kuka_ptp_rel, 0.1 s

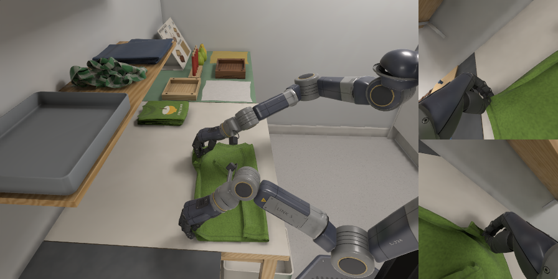R joints 47 72 -96 79 27 -44 61, 666 -252 840, 28 -2 -96, 96 -7 28, 0, tips 15 51 120, 23 55 126, 5 57 127, -12 48 121, -27 50 109. L joints -14 39 -4 73 -13 -70 20, 647 81 831, 12 1 -99, -99 -5 -12, 0, tips 11 -49 121, 22 -55 125, 5 -60 126, -12 -51 122, -27 -54 109. Torso joints 523. Base. Camera 545 588 1505, 9 -81 -57, -100 -9 -2

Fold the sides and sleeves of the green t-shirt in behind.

R: PTP_REL {A1 0.72, A2 -1.01, A3 -0.07, A4 1.80, A5 -3.18, A6 -2.08, A7 2.53}
L: PTP_REL {A1 -0.06, A2 -0.65, A3 -0.10, A4 0.72, A5 -0.27, A6 0.33, A7 0.20}
